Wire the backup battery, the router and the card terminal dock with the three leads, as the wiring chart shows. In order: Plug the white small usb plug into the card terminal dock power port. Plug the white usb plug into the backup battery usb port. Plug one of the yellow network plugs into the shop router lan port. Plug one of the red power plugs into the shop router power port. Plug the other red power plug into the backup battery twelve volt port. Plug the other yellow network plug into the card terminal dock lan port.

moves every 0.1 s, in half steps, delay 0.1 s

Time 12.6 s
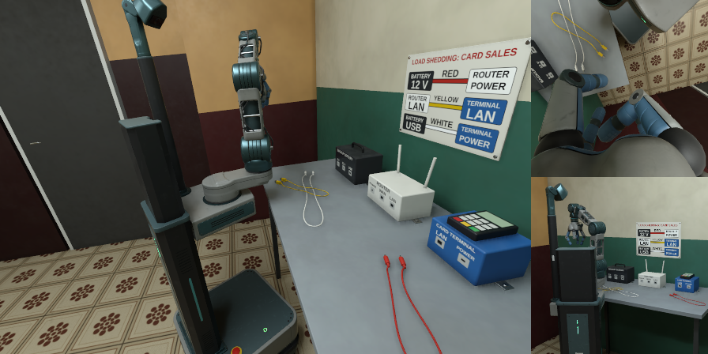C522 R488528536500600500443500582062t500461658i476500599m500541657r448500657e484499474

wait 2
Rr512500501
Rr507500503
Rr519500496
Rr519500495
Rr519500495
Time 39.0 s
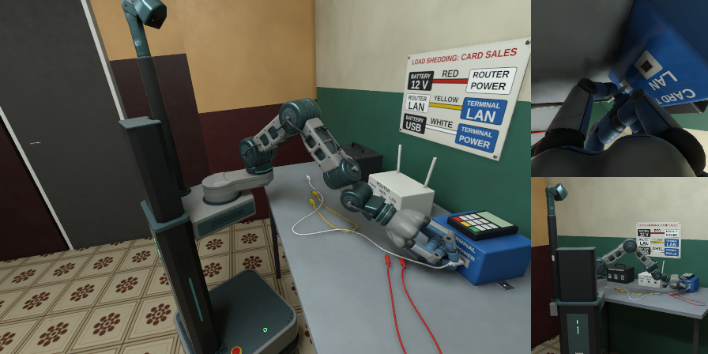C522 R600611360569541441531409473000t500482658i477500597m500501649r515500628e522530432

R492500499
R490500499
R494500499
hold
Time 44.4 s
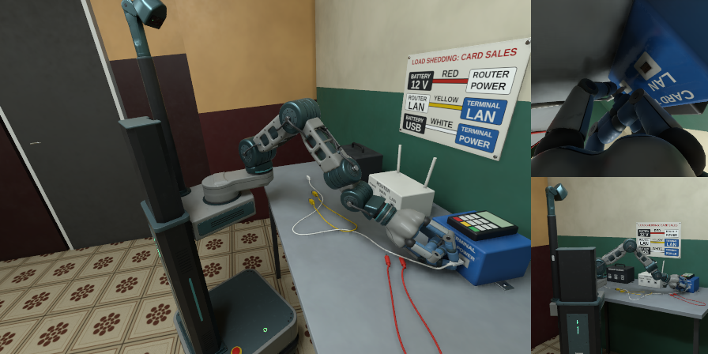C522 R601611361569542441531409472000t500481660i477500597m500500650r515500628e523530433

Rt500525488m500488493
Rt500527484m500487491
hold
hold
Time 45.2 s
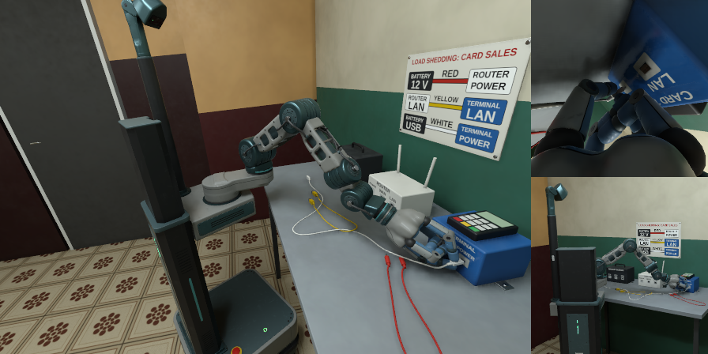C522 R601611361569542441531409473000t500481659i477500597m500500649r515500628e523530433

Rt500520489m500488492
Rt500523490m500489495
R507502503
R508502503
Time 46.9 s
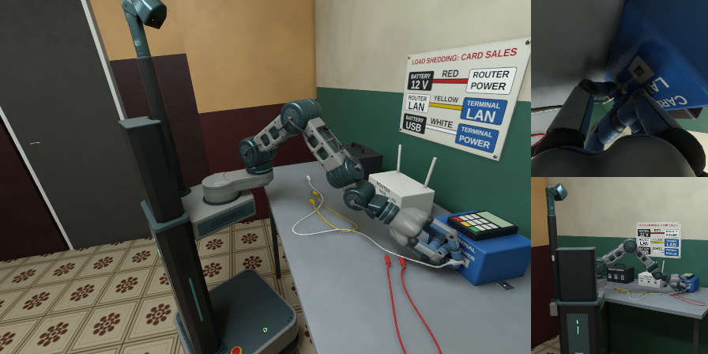C522 R603611361569542441531409473000t500481660i477500597m500500649r515500628e524530433

Rt500523488m500491495
Rt500525485m500488494
hold
hold
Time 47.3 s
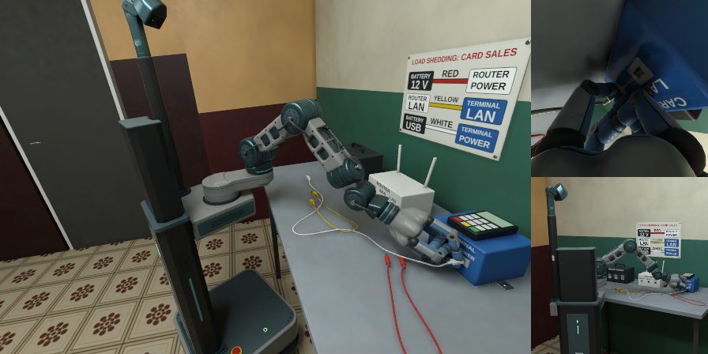C522 R603611361569542441531409472000t500483660i477500597m500501650r515500628e524530433

hold
R502500500t500505497m500495497
R500500500t500508494m500493494
Rt500512492m500490493
R498502500t500517489m500488491
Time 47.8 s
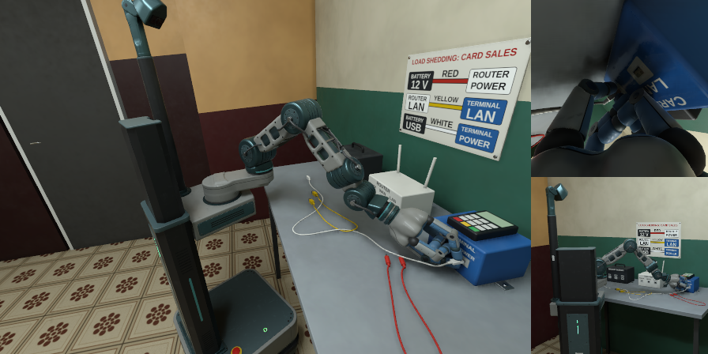C522 R603611361570541441531409473000t500481659i477500597m500500649r515500628e524530433

Rt500521487m500486490
Rt500525486m500487491
hold
Rt500489500m500508506
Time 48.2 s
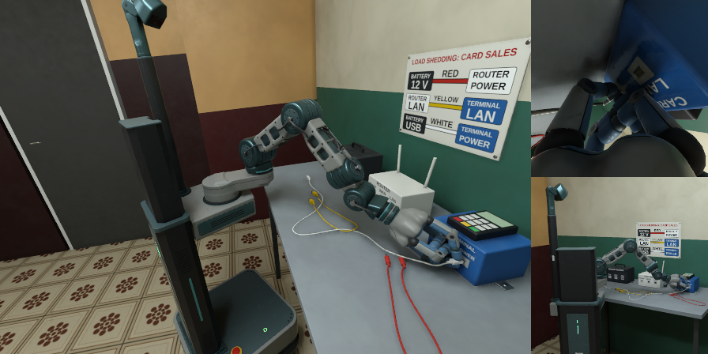C522 R603611361570541441531409473000t500482658i477500597m500501649r515500628e524530433

Rt500487498m500508506
Rt500489497m500509507
Rt500492499m500509506
Rt500501501m500502502
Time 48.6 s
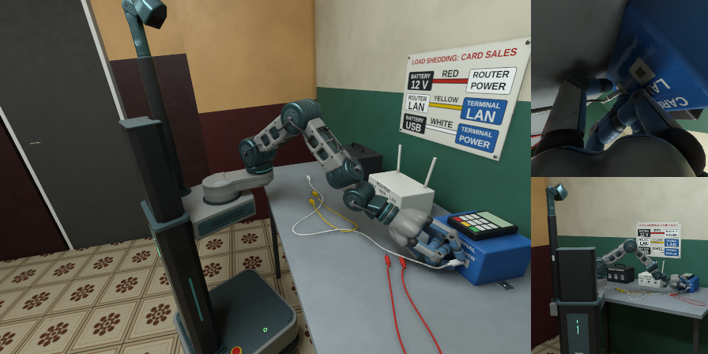C522 R603611361569541441531409472017t500471656i477500597m500507654r515500628e524530433

Rt500504502m500500501
Rt500506502m500498500
Rt500504501m500497499
Rm500497497
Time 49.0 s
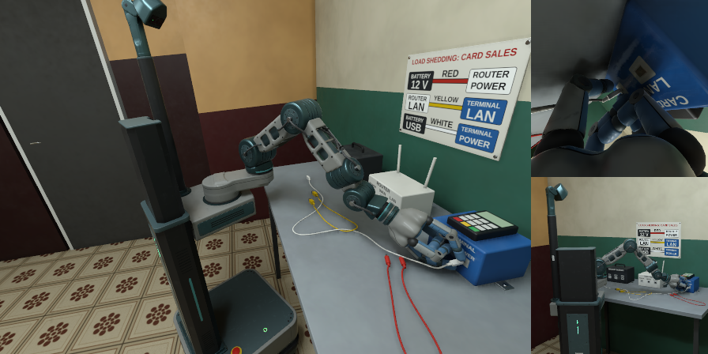C522 R603611361569541441531409473013t500474658i477500597m500506655r515500628e523530433

Rm500497497
Rm500499498
Rm500501500
Rm500503502
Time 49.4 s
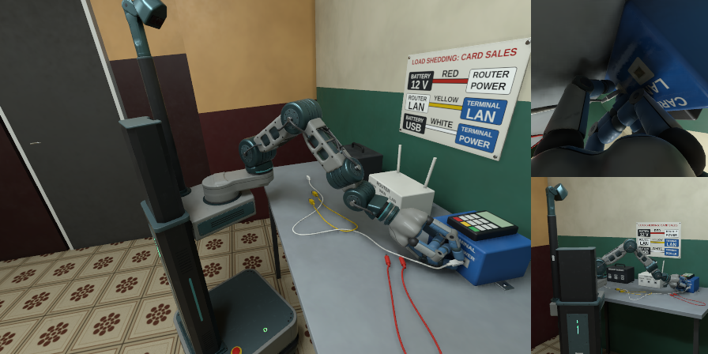C522 R603611361570541441531409473009t500475658i477500597m500504653r515500628e524530433

hold
R496500499m500501501
R493502495
R491502491
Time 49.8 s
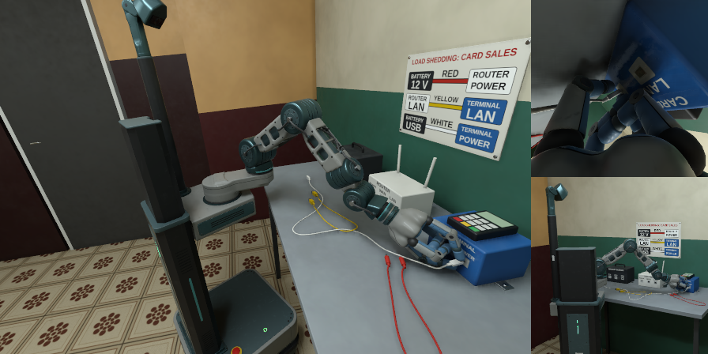C522 R602611361570541441531409473011t500475658i477500597m500506654r515500628e523530433

R490502489
R493502493
hold
Rm500500501
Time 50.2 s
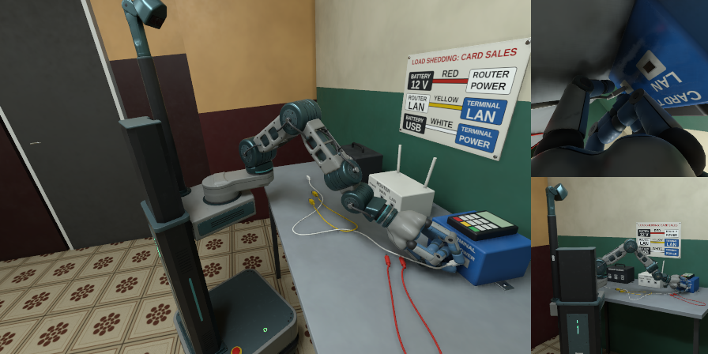C522 R601612359570541441531409473011t500475658i477500597m500506654r515500628e523530431

hold
Rt500500499
Rt500496500
Rt500496500
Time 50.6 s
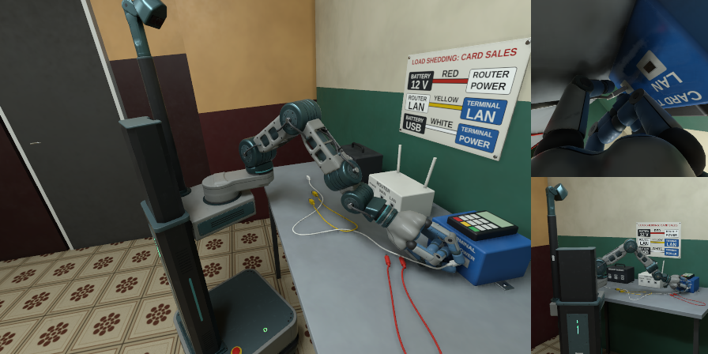C522 R601612359570541441531409473011t500476658i477500597m500506655r515500628e523530431

Rt500497500
hold
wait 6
R500496500
R500492500
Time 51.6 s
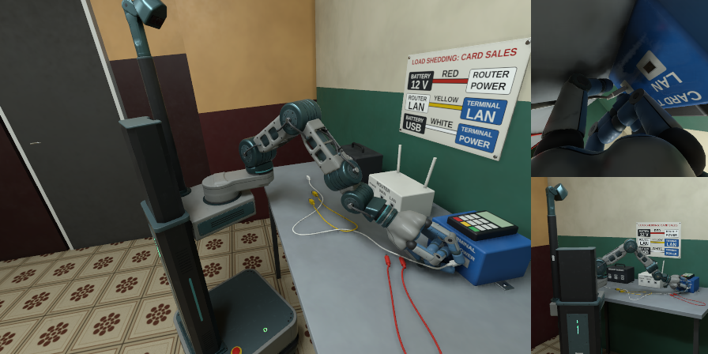C522 R601612359570541441531409473015t500472658i477500597m500506655r515500628e523530431

hold
hold
hold
Rm500493494
hold
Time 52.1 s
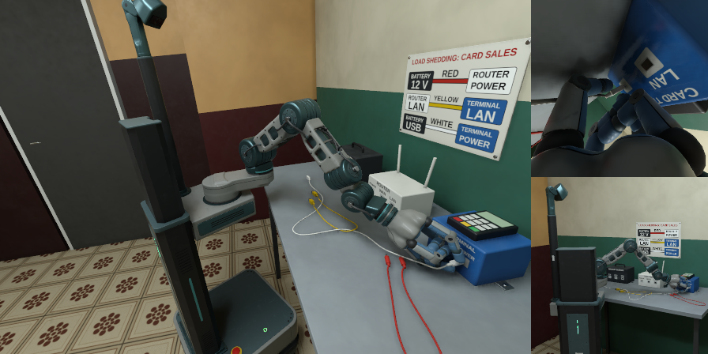C522 R601611359570541441531409473015t500472658i477500597m500506655r515500628e522530432

Rm500493494
hold
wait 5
Rt500510500
hold
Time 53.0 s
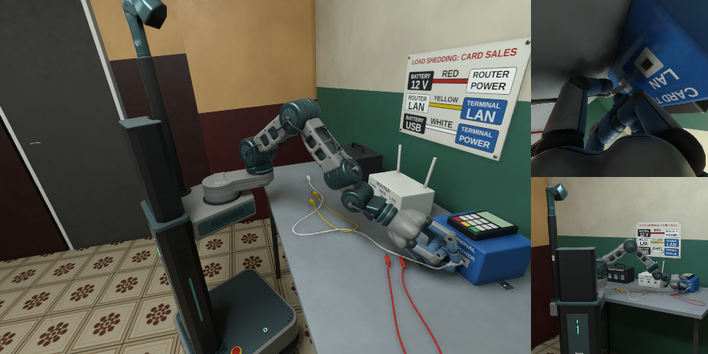C522 R601611359570541441531409473008t500472658i477500597m500499649r515500628e522530432

hold
Rt500510498m500497498
Rt500513496m500495497
Rt500515495m500493496
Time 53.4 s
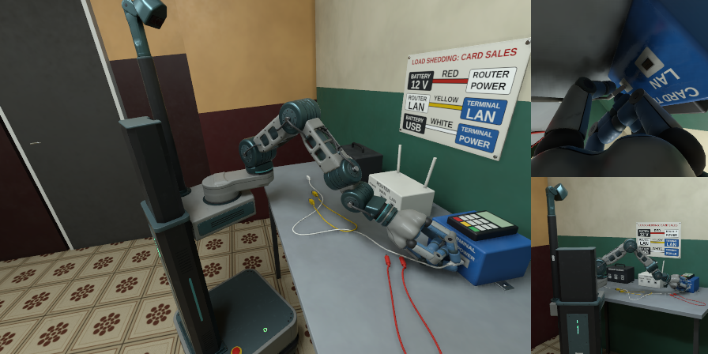C522 R601611359569541441531409473002t500479659i477500597m500500650r515500628e522530432

Rt500516493m500491494
Rt500516492m500488492
Rt500516490m500486490
hold
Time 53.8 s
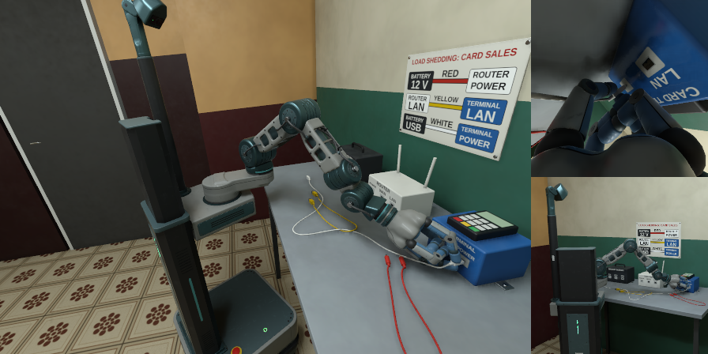C522 R601611359569542441531409472000t500482659i477500597m500501650r515500628e522530432

hold
hold
hold
R504500501
R506500501
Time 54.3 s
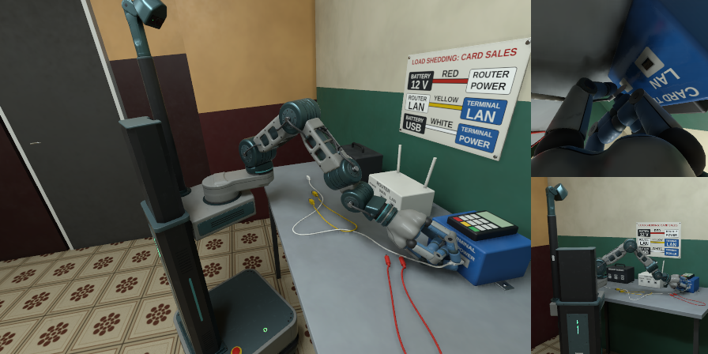C522 R601611359569541441531409473000t500481658i477500597m500500650r515500628e522530432

hold
Rt500502500m500496498
Rt500502499m500494497
Rt500504498m500492495
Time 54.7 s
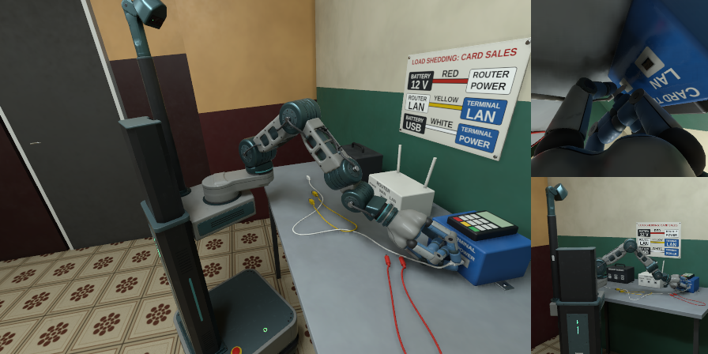C522 R601611359569541441531409473001t500480659i477500597m500500650r515500628e522530432

Rt500507496m500490494
Rt500519496m500487489
R504500501t500515499m500486488
Rt500513499m500485487
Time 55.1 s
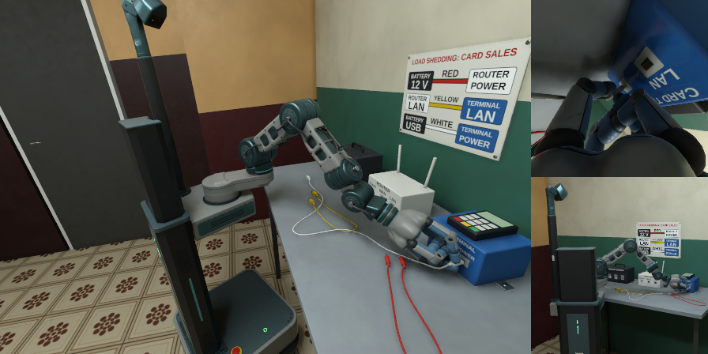C522 R601611359569541441531409473000t500480660i477500597m500499649r515500628e523530432

Rt500521493
Rt500528486
Rt500530483
hold
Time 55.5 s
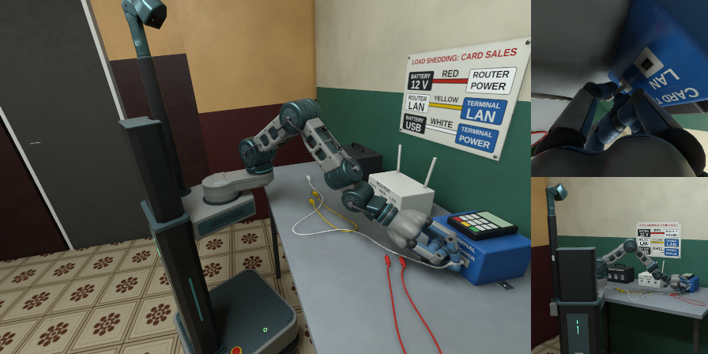C522 R601611359569542441531409473000t500483662i477500597m500499649r515500628e523530432

Rt500507494m500494495
Rt500505494m500489491
Rm500486489
Rt500513491m500486489
